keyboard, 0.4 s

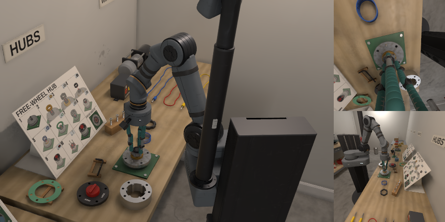R -58 931 1143, 0 100 0, 98 0 19, 30. Base. Camera 1013, 4 55 84, 100 -7 0

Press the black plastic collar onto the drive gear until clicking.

> r1 z10
